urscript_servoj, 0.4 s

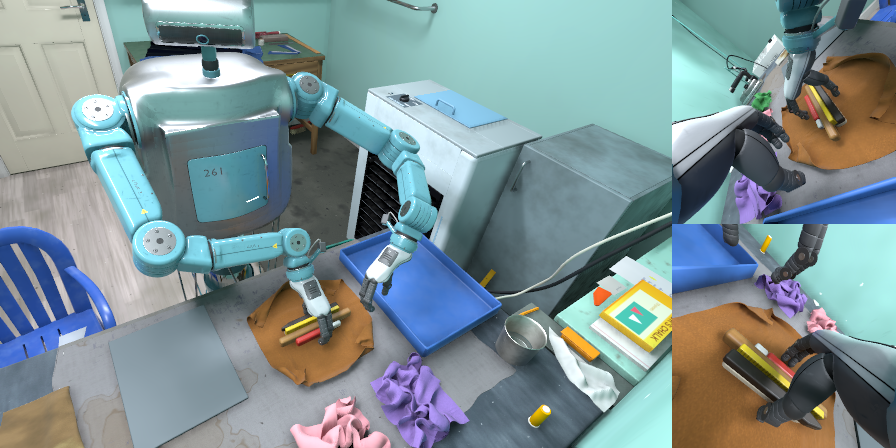R joints 68 1 -96 83 23 -81 92, 475 69 17, 1 0 -100, 100 0 1, 76, tips 15 1 124, 21 92 125, 4 92 125. L joints 61 49 -61 90 91 -56 -50, 529 202 103, 14 -2 -99, -25 97 -6, 50, tips 15 -15 125, 21 -79 125, 4 -79 126. Torso joints 317. Base. Camera 945 -253 814, -62 46 -64, 53 84 9
servoj([1.1801, 0.0156, -1.6708, 1.4538, 0.4082, -1.4123, 1.6126]) # right
rq_move(53) # right
set_thumb([0.015, 0.001, 0.124]) # right
set_index([0.021, 0.092, 0.125]) # right
set_middle([0.004, 0.092, 0.125]) # right
servoj([1.0665, 0.8513, -1.0694, 1.5747, 1.5896, -0.9805, -0.8644]) # left
rq_move(123) # left
set_thumb([0.015, -0.015, 0.125]) # left
set_index([0.021, -0.079, 0.125]) # left
set_middle([0.004, -0.079, 0.126]) # left
set_torso([0.317])
set_base([0.000, 0.000, 0.0000])

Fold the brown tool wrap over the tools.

servoj([1.2173, 0.0226, -1.6648, 1.4934, 0.4432, -1.4429, 1.6152]) # right
rq_move(52) # right
set_thumb([0.016, 0.000, 0.124]) # right
set_index([0.021, 0.093, 0.125]) # right
servoj([1.0674, 0.8518, -1.0691, 1.5757, 1.5896, -0.9813, -0.8634]) # left
rq_move(122) # left
set_thumb([0.015, -0.014, 0.125]) # left
set_middle([0.004, -0.080, 0.125]) # left
